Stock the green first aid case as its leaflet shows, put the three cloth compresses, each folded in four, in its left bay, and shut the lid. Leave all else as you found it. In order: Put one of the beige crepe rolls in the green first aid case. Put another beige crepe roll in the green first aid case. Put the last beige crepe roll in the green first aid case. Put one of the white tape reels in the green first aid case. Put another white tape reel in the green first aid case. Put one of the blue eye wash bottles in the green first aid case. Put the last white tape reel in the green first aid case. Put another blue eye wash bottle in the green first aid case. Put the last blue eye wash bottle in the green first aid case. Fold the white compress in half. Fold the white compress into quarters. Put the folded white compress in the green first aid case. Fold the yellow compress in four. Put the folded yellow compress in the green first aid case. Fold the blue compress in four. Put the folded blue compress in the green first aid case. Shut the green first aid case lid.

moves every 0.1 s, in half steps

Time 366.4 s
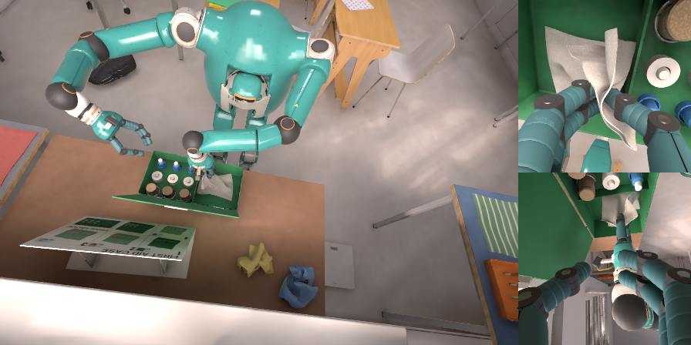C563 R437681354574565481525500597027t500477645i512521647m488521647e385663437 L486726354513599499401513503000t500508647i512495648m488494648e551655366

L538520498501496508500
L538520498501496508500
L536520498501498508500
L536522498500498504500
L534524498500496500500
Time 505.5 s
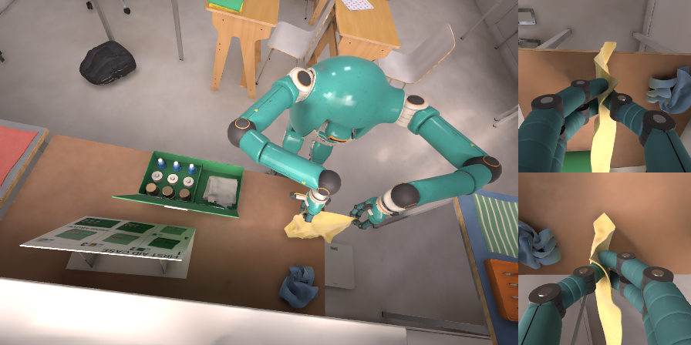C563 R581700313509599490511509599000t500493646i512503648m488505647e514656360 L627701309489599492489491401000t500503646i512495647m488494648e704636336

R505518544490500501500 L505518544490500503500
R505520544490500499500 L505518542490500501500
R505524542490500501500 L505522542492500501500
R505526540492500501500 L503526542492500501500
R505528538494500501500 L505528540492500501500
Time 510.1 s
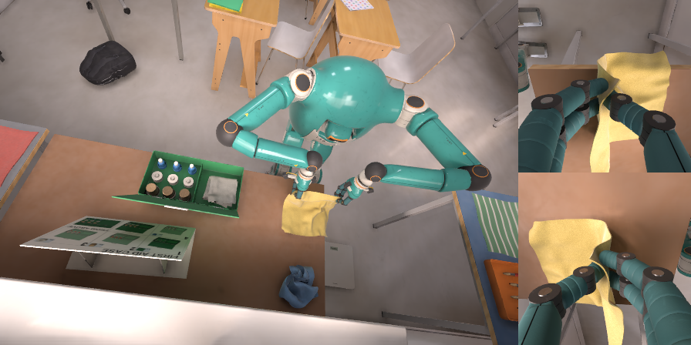C563 R584730342509599487511512599000t500493646i512503648m488505647e505671368 L631730337489599489489488401000t500503646i512495647m488494648e707647334

R496518466512500499500 L496518466512500499500
R495516462510500499500 L495518462510500499500e496508497
R495516462508500499500 L495516462510500499500e496510497
R495516462508500499500 L495516460508500499500e489512495
R495516460506500499500e513502488 L497516460506500499500
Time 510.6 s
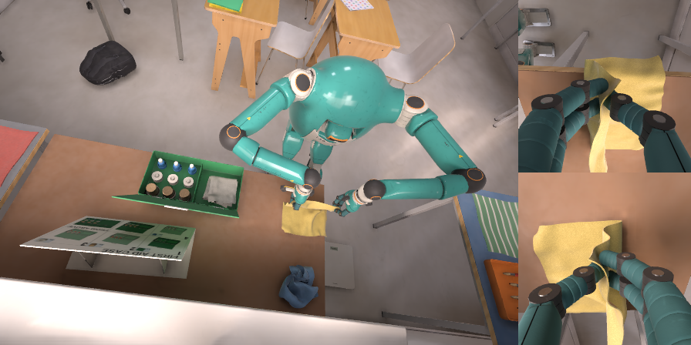C563 R583734332510599497511502599000t500493646i512503648m488505647e508673366 L629734327490599499489498401000t500503646i512495647m488494648e705650333

R495518462 L497518462
R495518462500500500500 L496518464
R494522465502500500500 L496522464500500500500
R496524466504500500500 L496524464504500500500
R496528468506500499500 L496526466506500499500
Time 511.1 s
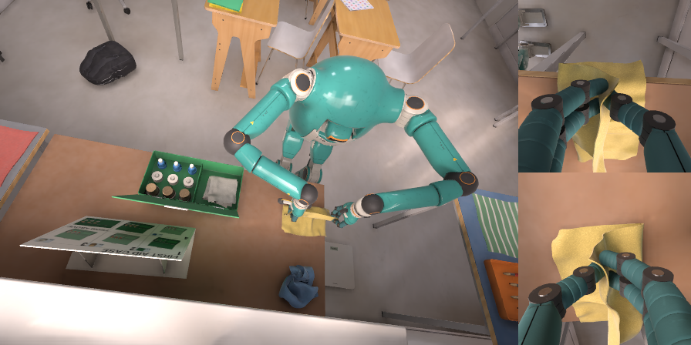C563 R581740322511599500511498599000t500493646i512503648m488505647e512675363 L628740317490599502489501401000t500503646i512495647m488494648e702655332

R496530470508500499500 L496530470508500499500
R497530472510500499500 L497532474512500499500
R497530478512500499500 L497532476512500499500
R498530482512500499500 L498530480510500499500
R499522488508500499500 L500522488508500499500
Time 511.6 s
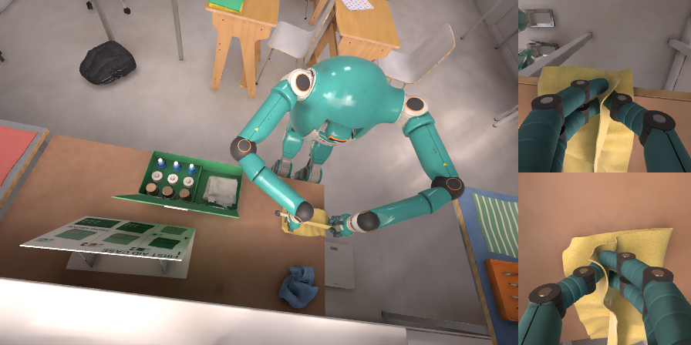C563 R581748315512599511511488599000t500493646i512503648m488505647e519680359 L628748310491599512489511401000t500504646i512496647m488494648e696663330

R499514494504500500500 L501514494
L500506496
R500502500 L498502500500500500500
hold
hold
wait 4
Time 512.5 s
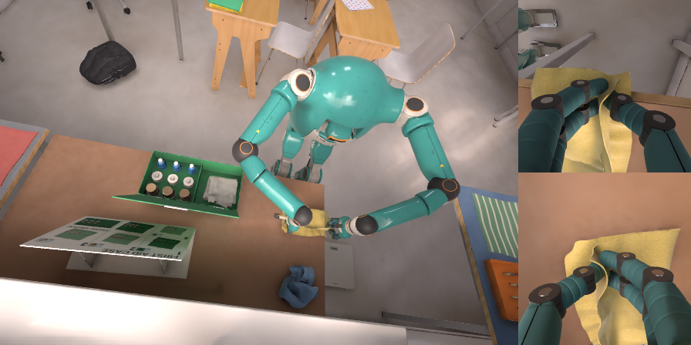C563 R581750314512599512511486599000t500493646i512503648m488505647e520681359 L628750310491599514489513401000t500504646i512496647m488494648e695664330

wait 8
Rt500506497i500496497m500496498 Lt500495496i500503498m500504497
Rt500496499i500506499m500506500 Lt500506498i500494499m500495498
Rt500487499i500515499m500514500 Lt500515499i500486500m500487499
Rt500485500i500517500m500515500 Lt500516500i500485501m500486500
Lt500513501i500488501m500489501
Rt500495500i500507500 Lt500506500i500494500
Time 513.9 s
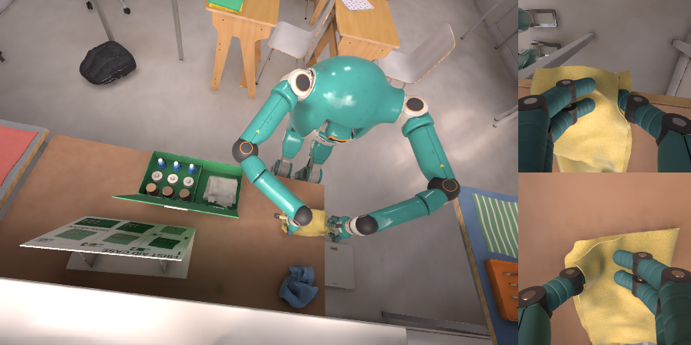C563 R581750314512599512511486599021t500480646i512518647m488518647e520681359 L628750310491599514489513401020t500519645i512482647m488482647e695664330

Ri500502500m500502500 Li500498500m500498500
hold
hold
R500500496498500500500 L500500496498500500500
R499500492492500501500 L499498492492500501500
R498498486484500502500 L499496488484500502500
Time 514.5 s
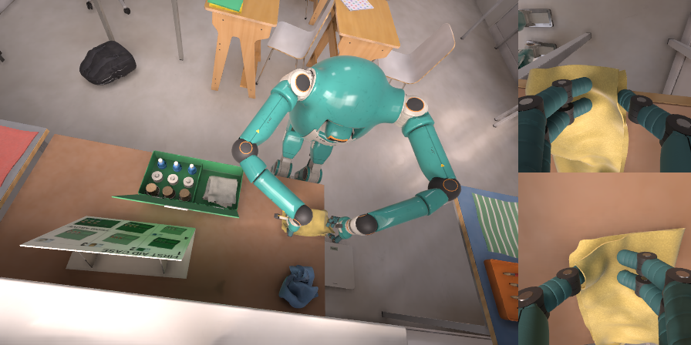C563 R581750313512599508511491599024t500479645i512520647m488520647e520681359 L627750308491599510489509401024t500521645i512480647m488480647e696664330

R496498482478500503500 L498496484478500503500
R496498480474500503500 L498498480472500503500
R496498480470500504500 L498496480470500504500
R498492484472500503500 L498490486474500503500
R499486488478500503500 L499486490480500504500
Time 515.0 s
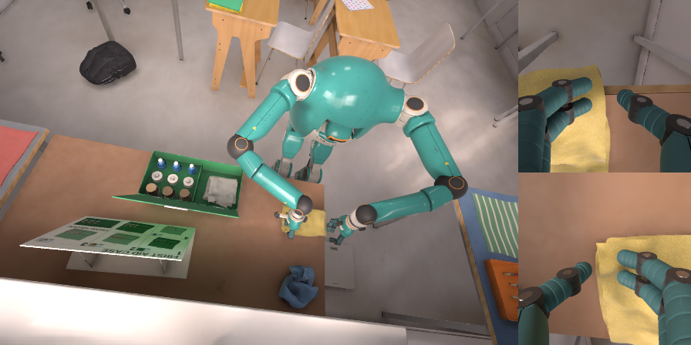C563 R580748308509598484511515598024t500479645i512520647m488520647e515680362 L627748303488598486489485402024t500521645i512480647m488480647e698660331

R499480492486500502500 L499478490488500503500e506478501
R499474494e494480499 L499474494494500501500
R500470496 L500472498
R500472500502500500500 L500472502502500500500
R500472502504500500500 L500474502506500499500
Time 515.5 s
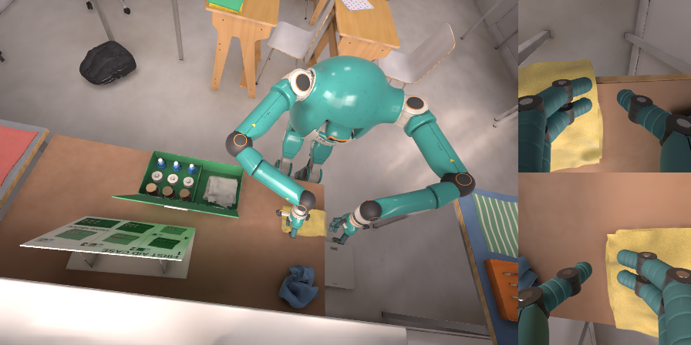C563 R580741307509598481511518598024t500479645i512520647m488520647e514676362 L627741302487598483489482402024t500521645i512480647m488480647e700655331

R500472502506500499500 L500472502506500499500
R500474504506500499500 L500474502506500499500
R500476502506500499500 L500476502
R500482502 L500484500504500498500
R500490500 L500490500
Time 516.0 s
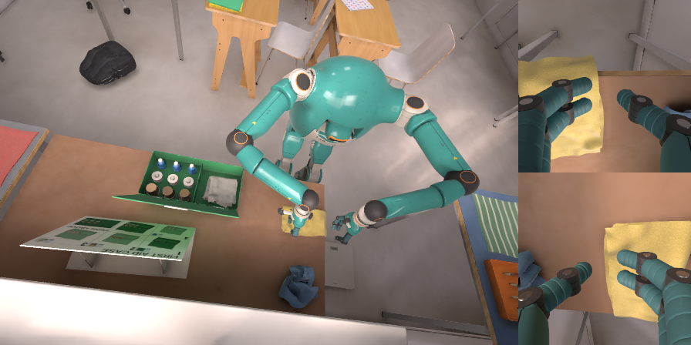C563 R580735308509598485511514598024t500479645i512520647m488520647e514673361 L627735303488599487489486402024t500521645i512480647m488480647e700652332

R500496500502500500500
hold
hold
hold
L502500502500502504500t500509500i500492500m500491500
L506500501501508506500t500517500i500483500m500483500
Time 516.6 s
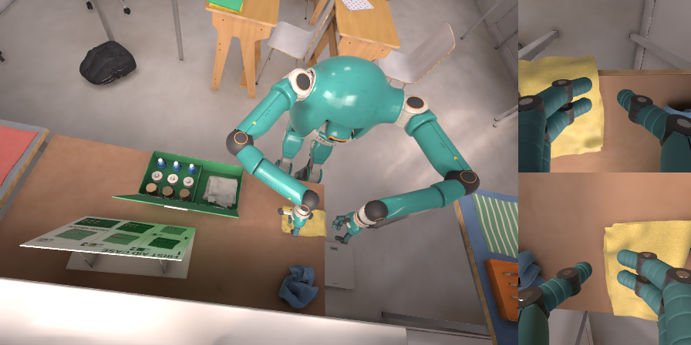C563 R580735307509599486511513599024t500479645i512520647m488520647e514672361 L627735303487598488489486402027t500523645i512479647m488478647e701652332

L512498500501516510500t500522500i500478500m500478500
L516498500502522514500m500483500
L518498500500526518500
L520498501500528518500t500504500
L520498501502528518500i500498500
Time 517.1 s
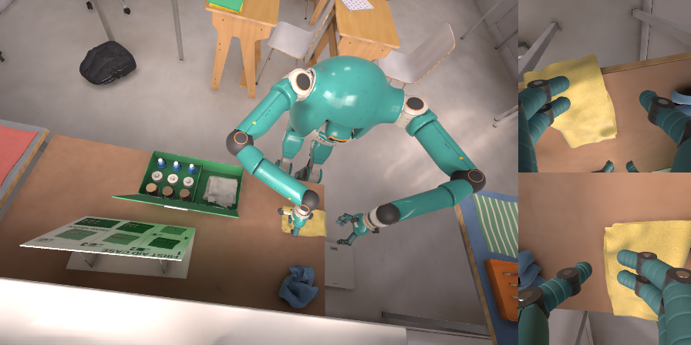C563 R580735308509599486511513599024t500479645i512520647m488520647e514672361 L631734303472596492470484406070t500544645i512457647m488457647e712654335

L520498500502528520500
L520498500500530520500
L520500500500530520500
L518502502499528520500
L518506502495524521500
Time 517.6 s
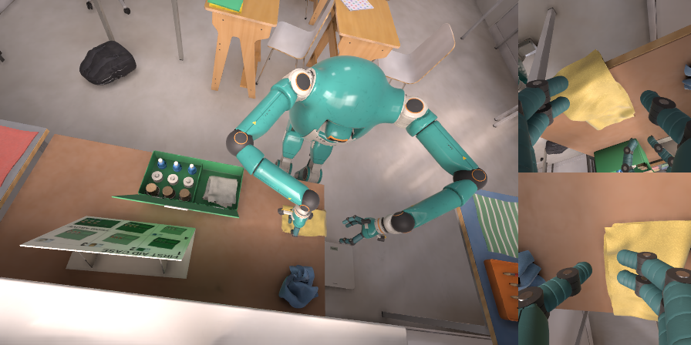C563 R580735308509599486511513599024t500479645i512520647m488520647e514672361 L636734304454589503450477417072t500545645i512456647m488456647e723660340

L516510502489522522500
L517514504487520524500
L515516504485520524500
L514516502483520524500
L516516502483518526500
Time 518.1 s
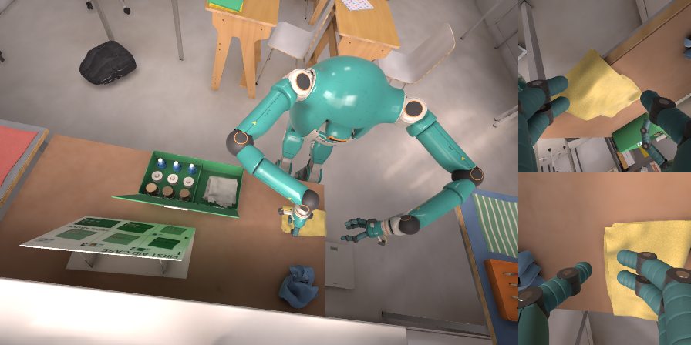C563 R580735308509599486511513599024t500479645i512520647m488520647e514672361 L639737305437577503442455432072t500545645i512456647m488456647e732668347

L517516504485518526500
L516516502485520524500
L516516502483520524500
L515516504483518524500
L514516502485518524500
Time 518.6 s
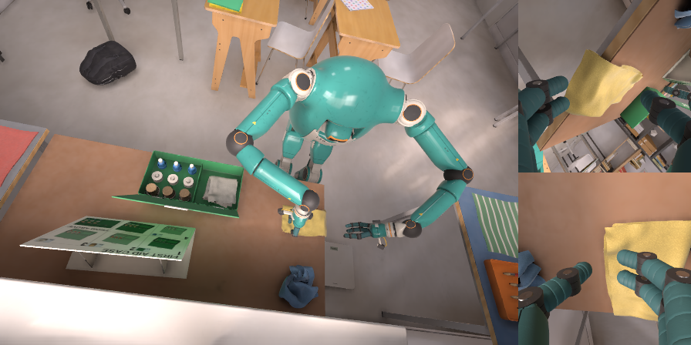C563 R580735307509599486511513599024t500479645i512520647m488520647e514672361 L644741305421561504445432451072t500545645i512456647m488456647e737680355

L512518502485520526500
L512520502483518526500
L505522505481514525500
L497526506479512525500
L491532507477510525500
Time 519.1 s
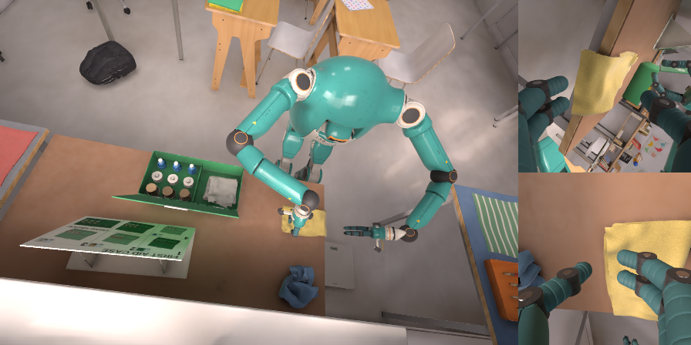C563 R580735308509599486511513599024t500479645i512520647m488520647e514672361 L645746307410542509457414472072t500545645i512456647m488456647e736695360

L489536505477510525500
L487536506477508525500
L485534508477508523500
L481532508479508523500
L475530507482508520500
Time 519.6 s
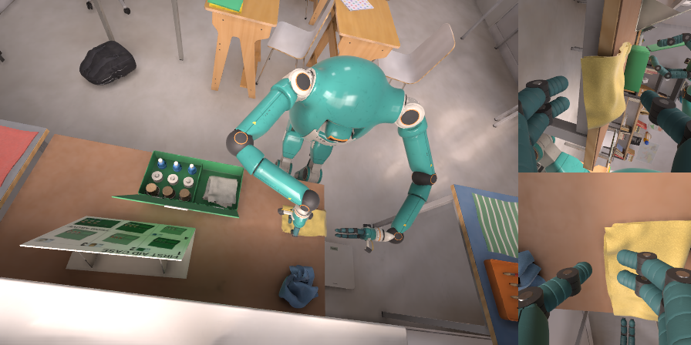C563 R580735308509599486511513599024t500479645i512520647m488520647e514672361 L641755308403523509477403495072t500545645i512456647m488456647e727711365

L467526506487504512500
L458516505495502505500e471514494
L464510504e481506492
L476504503500500500500e489504495
hold
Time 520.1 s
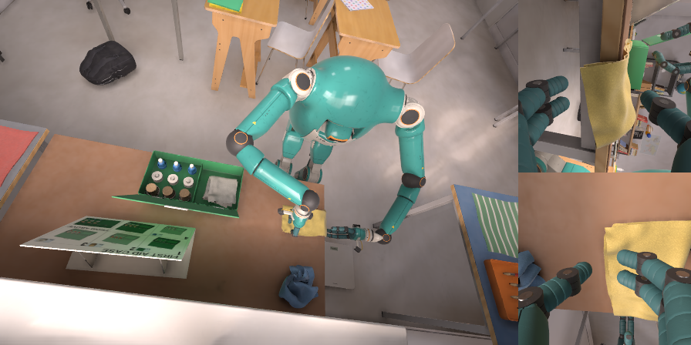C563 R580735308509599486511513599024t500479645i512520647m488520647e514672361 L632759310402517511483402501072t500545645i512456647m488456647e720716364

hold
L500500498
hold
L500500500
hold
L500500500
L498500500
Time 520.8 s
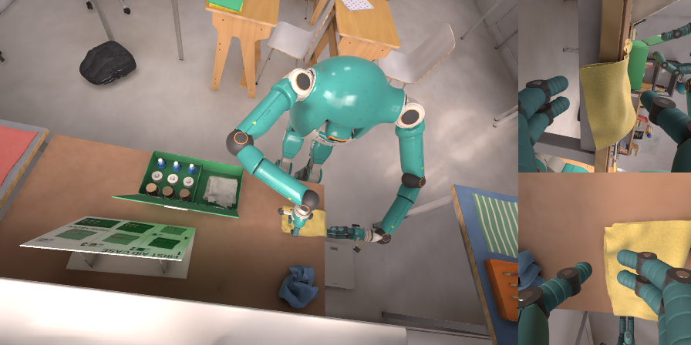C563 R580735308509599486511513599024t500479645i512520647m488520647e514672361 L632759309402518511483402501072t500545645i512456647m488456647e720716363

L494500501
L488500501
L484500504
L482500504
L482500502
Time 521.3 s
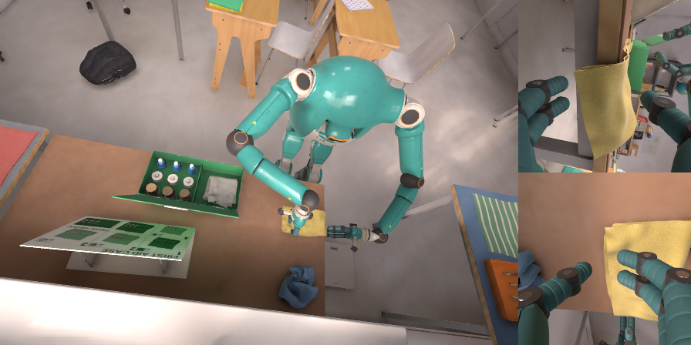C563 R580735308509599486511513599024t500479645i512520647m488520647e514672361 L628759310402517511483402501072t500545645i512456647m488456647e719717363

L482496502
L482494502
L484492502
L488488501
L496486500
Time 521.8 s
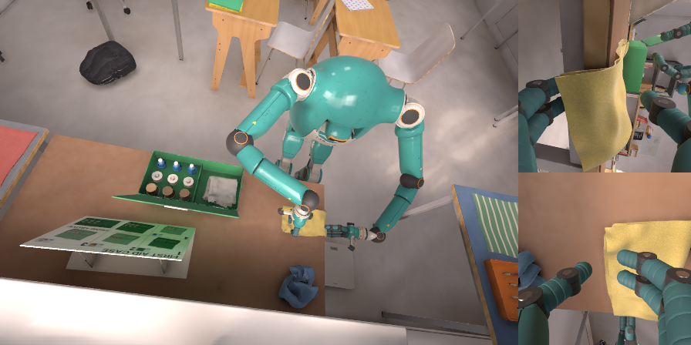C563 R580735308509599486511513599024t500479645i512520647m488520647e514672361 L624757311402518511482402501072t500545645i512456647m488456647e718717363

L504484500
L510484499
L512486499
L512484499
L510482499
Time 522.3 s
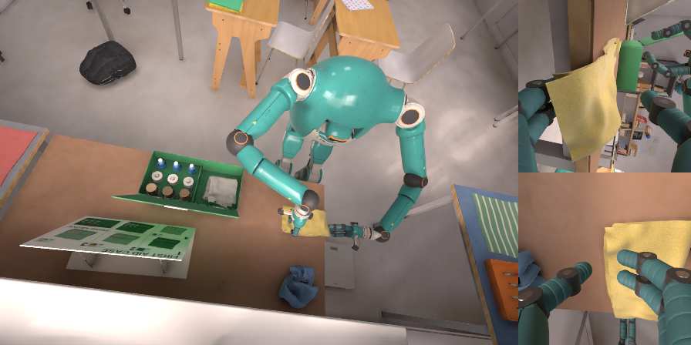C563 R580735308509599486511513599024t500479645i512520647m488520647e514672361 L627752310402518511482402501072t500545645i512456647m488456647e721715363

L506482499
L504482500
L504480500
L502480498
L500482498
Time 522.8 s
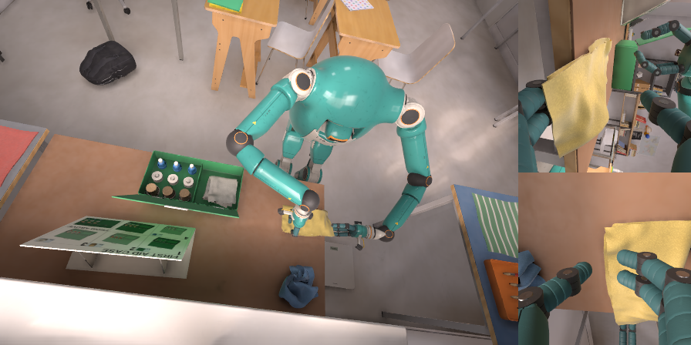C563 R580735308509599486511513599024t500479645i512520647m488520647e514672361 L628747310402518511482402501072t500545645i512456647m488456647e724712363

L500484500
L500488500
L500492500
hold
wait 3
L500502500t500498500i500501500m500502500
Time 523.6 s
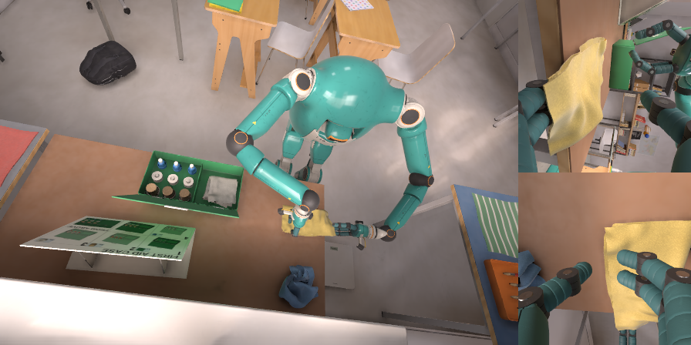C563 R580735308509599486511513599024t500479645i512520647m488520647e514672361 L628745310402518511482402501072t500545645i512456647m488456647e725711363

L502504500t500494500i500504500m500504500
L502506500t500499500i500501500m500501500
L500506500t500496500i500504500m500503500
L500506502t500497500m500503500
L502506502t500495500i500505500m500505500
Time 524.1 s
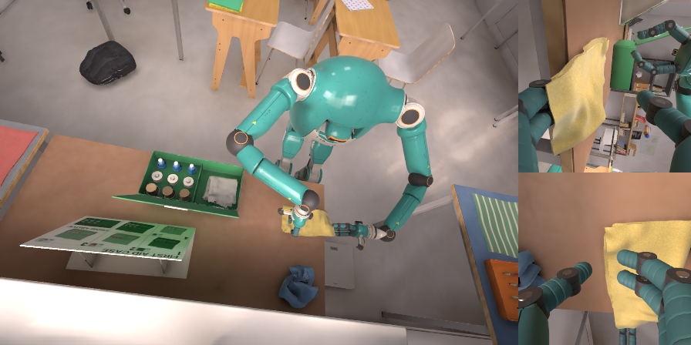C563 R580735308509599486511513599024t500479645i512520647m488520647e514672361 L628746310402518511483402501064t500540646i512460647m488460647e725711363

L502506500t500495500i500505500m500505500
L500506500t500495500i500505500m500505500
L500506500t500495500i500505500m500505500
Lt500495500i500505500m500505500
L500504500t500495500i500505500m500505500
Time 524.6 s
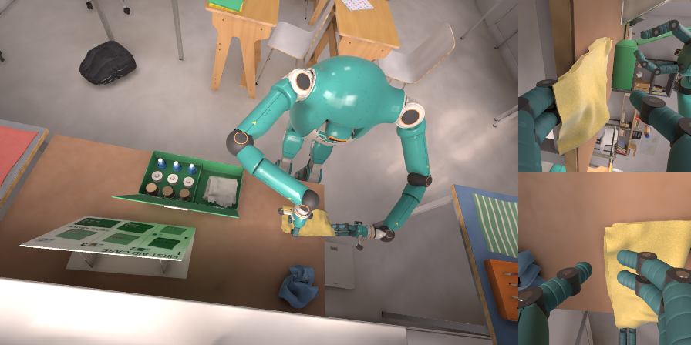C563 R580735308509599486511513599024t500479645i512520647m488520647e514672361 L628748310402518511482402501050t500533646i512466647m488466647e724712363

L500506500t500495500i500506500m500505500
L502506500t500495500i500506500m500506500
L502506500t500495500i500506500m500506500
L502506500t500495500i500506500m500506500
L500506500t500498499i500502499m500502499
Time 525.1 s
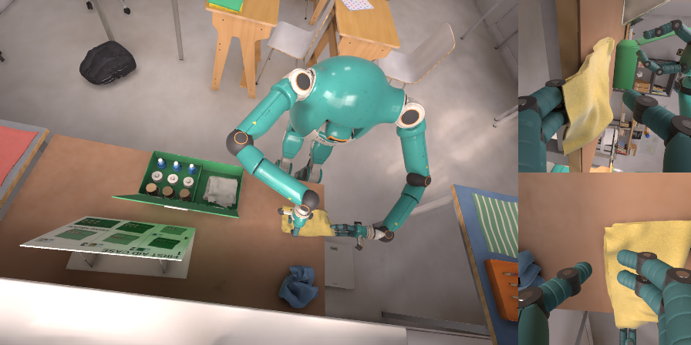C563 R580735308509599486511513599024t500479645i512520647m488520647e514672361 L629749310402517511483402501035t500526646i512475647m488474647e724713363

L500504500t500494499i500505499m500505499
L502504500t500495500i500506500m500505500
L502506500i500504500
L500506500t500496500i500504500m500504500
L500506500t500496500i500505500m500505500
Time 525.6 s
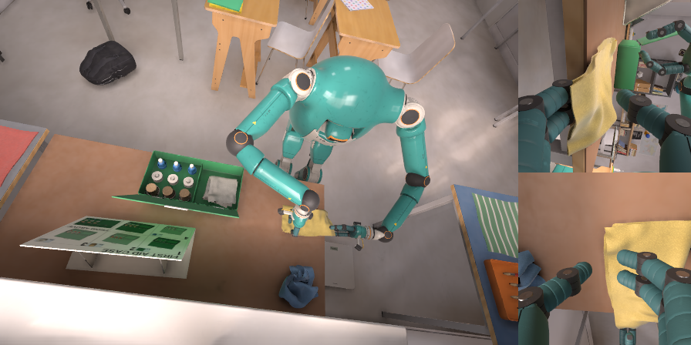C563 R580735308509599486511513599024t500479645i512520647m488520647e514672361 L629751310402517511483402501023t500520645i512480647m488480647e723713363

L502506500t500498500i500502500m500502500
Lt500497499i500502499m500503499
Lt500498500i500502500m500503500
Li500502500m500502500
Lt500496499i500504499m500504499
Lt500501500i500499500m500500501
Lt500499500i500502500m500502500
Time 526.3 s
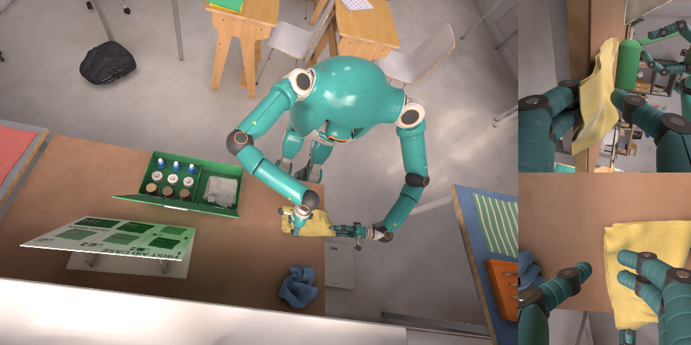C563 R580735308509599486511513599024t500479645i512520647m488520647e514672361 L629751310402518511482402501013t500515645i512485646m488485646e723714363

Lt500497501i500503501m500504501
Lt500497501m500505500
Lt500496500i500504500m500505500
Lt500495500i500505500m500506500
Lt500495500i500505500m500506500
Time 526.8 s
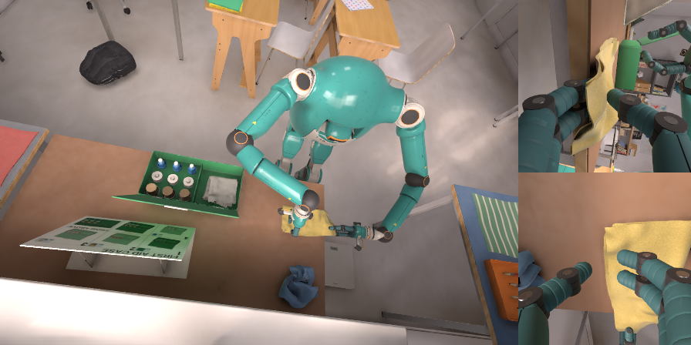C563 R580735308509599486511513599024t500479645i512520647m488520647e514672361 L629751310402518511482402501002t500510645i512490647m488492647e723714363

Lt500496500i500505500m500506500
Lt500495500i500505500m500506500
Lt500495500i500506500m500506499
Lt500494500i500506500m500506499
Lt500496498i500504498m500506498
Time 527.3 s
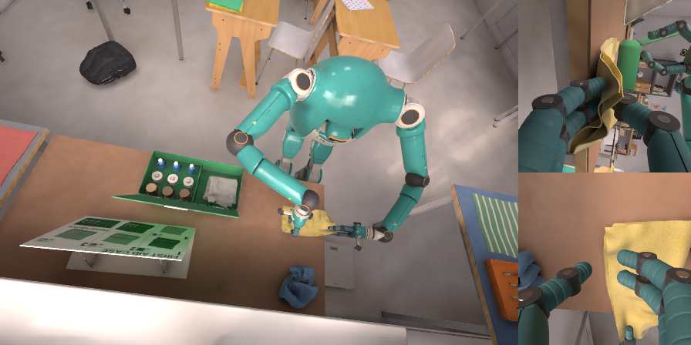C563 R580735308509599486511513599024t500479645i512520647m488520647e514672361 L629751310402518511482402501000t500508648i512494649m488494649e723714363

Lt500491496i500507496m500509496
Lt500489495i500509496m500511496
hold
Lm500511496
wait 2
R500498500t500493500i500507500m500507500 L498494500498500498500m500510495
R498494502t500491500i500509500m500509500 L496488500497500492500
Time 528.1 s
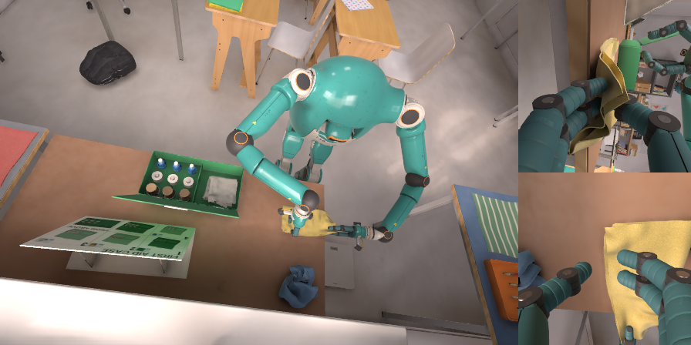C563 R580735308509599486511513599027t500477645i512521647m488521647e514672361 L629751310402518511482402502000t500508647i512495648m488495649e723713363

R497488504502500498500 L492478501498500484500
R495484505503500496500 L490468501497500478500
R493482505503500496500 L486460502497500474500e526436469
R493482505505500495500 L484458500497500472500e520426463
R493482505505500495500 L484456500497500472500e511424460
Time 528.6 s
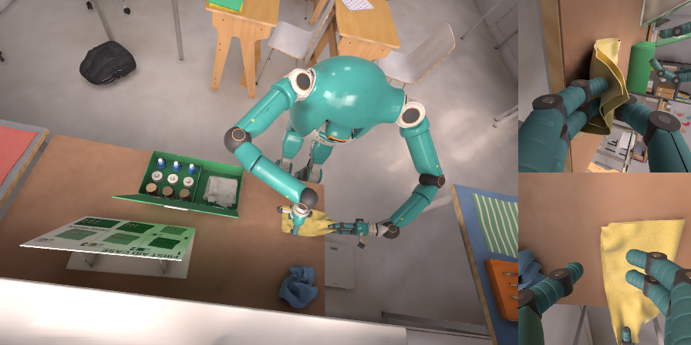C563 R578731309512599489511510599042t500470645i512529647m488529647e512670362 L626743311408538510462408504000t500508647i512495648m488495649e729700357

R495480505505500495500 L482454502497500472500e505422459
R495480507505500495500 L478452505497502472500e497420458
R493480507503500496500 L474450505497502472500e487418457
R493482507503500496500 L472450505497500472500
R493482507503500496500 L472450505497500472500
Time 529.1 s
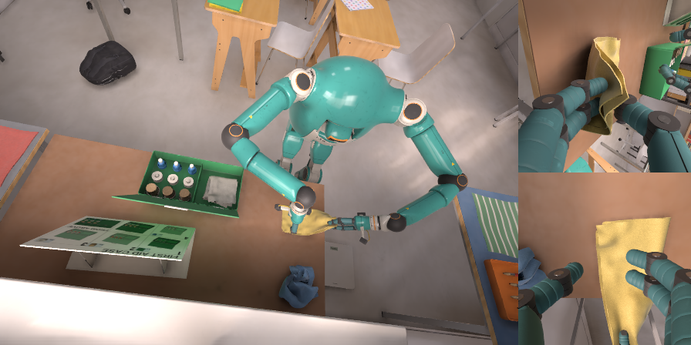C563 R577725311516598493511505599042t500470645i512529647m488529647e510668364 L620731312421561508439421507000t500508647i512495648m488495649e727678346

R493480507503500496500 L472450503496500470500
R493480507503500496500 L472450503498500470500
R493480505503500494500 L472450505499500472500
R493482507503500494500 L472452505497500472500
R491482507503500494500 L472454505496500470500
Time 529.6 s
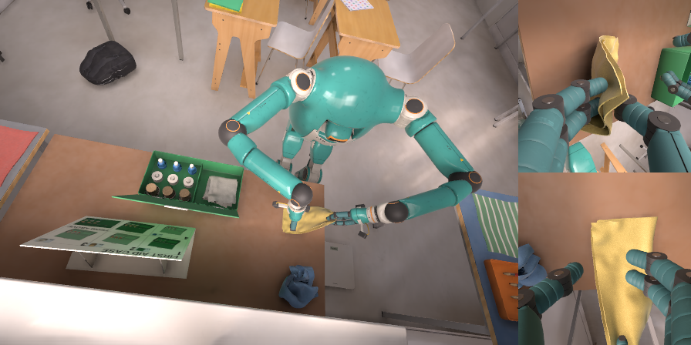C563 R575720313521598496511502599042t500470645i512529647m488529647e507666366 L613717313441580506420440509000t500508647i512495648m488495649e716660337

R491482507501500494500 L471454508496500470500
R491482507501500494500 L471456508497500472500e433438482
R491482507499500494500 L470454506497500472500e432440486
R493480507499500492500 L473454507497498472500e432448490
R493482507499500492500 L475460507499496472500
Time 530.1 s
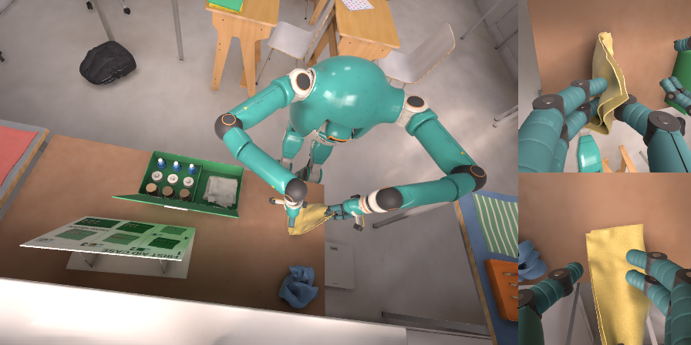C563 R572715315527596496511500599042t500470645i512529647m488529647e503664370 L606705315464593503407464510000t500508647i512495648m488495649e699644332

R491480507499500492500 L480460504499492476500
R491484507499500494500 L487462506501486480500
R491482507499500494500 L495464505502480484500
R491482507499500492500 L500466504502476486500
R491482507499500492500 L500466504502476488500
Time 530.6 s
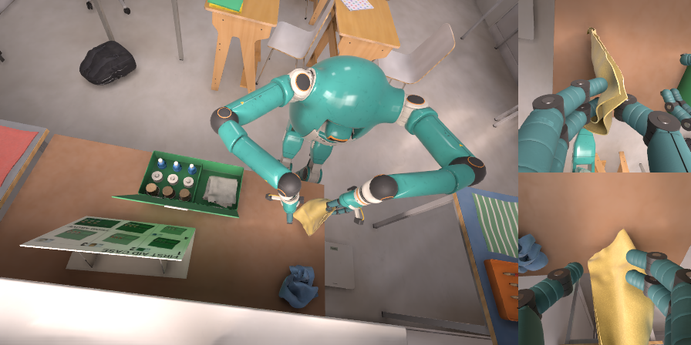C563 R570710317534594495512501599042t500470645i512529647m488529647e500663374 L603695316482598501402482495000t500508647i512495648m488495649e687635333

R491480507499500492500 L500466502502476488500
R491482507501500492500 L500470502502474488500
R493482507499500492500 L500474504502474488500
R493482507499500492500 L502478502501474490500
R493482507499500492500 L504486501501474492500
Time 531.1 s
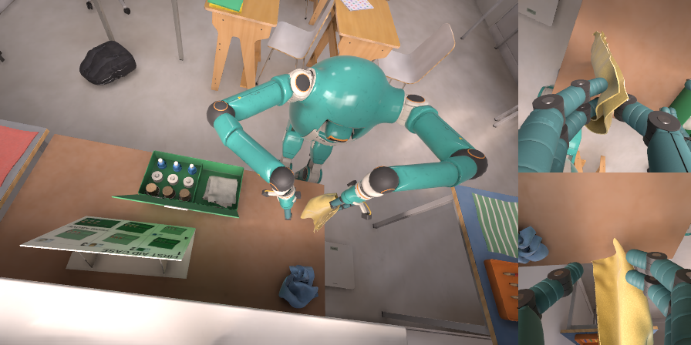C563 R568705318541591495512501599042t500470645i512529647m488529647e496661379 L604687317492600500405493471000t500508647i512495648m488495649e681628335

R496488502 L502494502500484496500
hold
R500500500
hold
hold
